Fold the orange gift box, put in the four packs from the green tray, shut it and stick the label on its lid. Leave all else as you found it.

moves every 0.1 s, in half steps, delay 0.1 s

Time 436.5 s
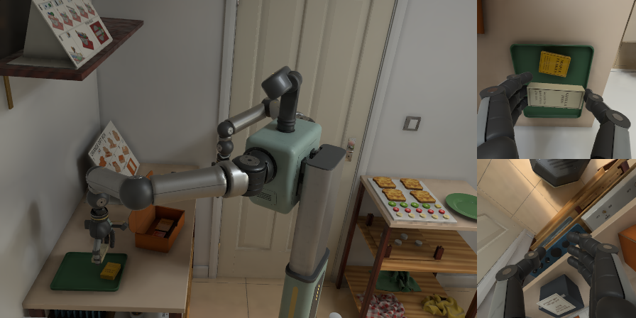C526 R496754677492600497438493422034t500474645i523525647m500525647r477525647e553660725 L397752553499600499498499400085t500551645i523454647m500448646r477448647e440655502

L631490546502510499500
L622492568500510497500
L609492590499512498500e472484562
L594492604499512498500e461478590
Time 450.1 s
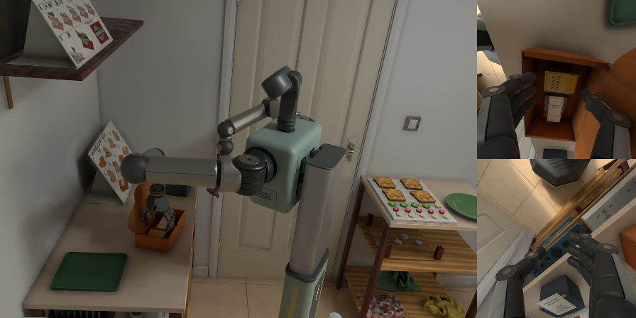C526 R496754677492600497438493422034t500474645i523525647m500525647r477525647e553660725 L436754604502600503400502508072t500549645i523459647m500459647r477460647e432654534

L502446463521416474500t500489500i500512500m500512500r500512500
L501450464521410471500t500489500i500512500m500512500r500512500
R482490496499484506500t500504500i500496500m500496500r500495500 L503450468521410471500t500488500i500510500m500506500r500506500
R450472488498454514500t500504499i500497499m500497499r500497499 L504450469521412471500t500488500i500505500m500506500r500505500
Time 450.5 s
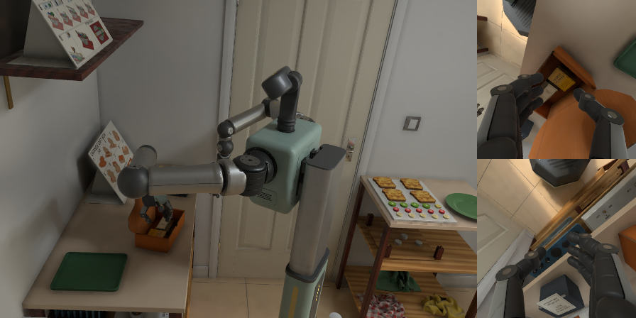C526 R496754677492600497440492421034t500474645i523525647m500525647r477525647e553660725 L437739595513596525419525446042t500534645i523474647m500474647r477474647e440654503

R427460483497432520500t500514496i500492498m500492498r500492498 L499450473519414468500t500498500i500501500m500502500r500501500
R417454483496424521500t500502500i500498500m500497500r500498500 L492450476517414462500t500496498i500503499m500505499r500505499
R417456483496424521500t500506498i500497499m500496499r500496499 L485450487513418455500t500497500i500502500m500502500r500503500e538496444
R417456483495424524500t500513495i500493498m500492498r500492498 L476452495511422449500t500498500i500501500m500501500r500501500
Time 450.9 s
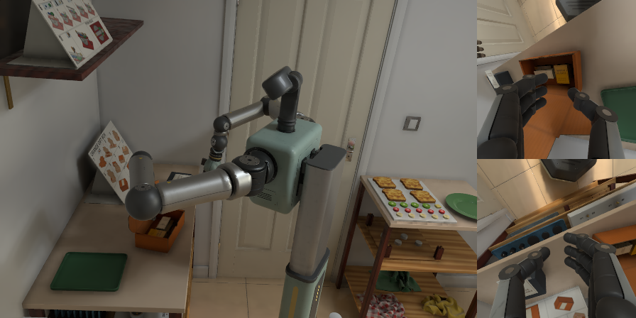C526 R482747673483598489479485403020t500482643i523519646m500519646r477519646e550658725 L436730591513589544467546417033t500528645i523477647m500478647r477477647e448655488

R418456485495424524500t500497501i500500501m500501500r500501500e469478489 L470452500510424444500t500496500i500501500m500501500r500501500
R418458485497424522500 L470454500510426440500t500498500m500501500
R417456483497424522500 L468452501510426440500
R418458482494424522500m500502501 L468452501510426440500t500496499i500503500m500502500r500502500
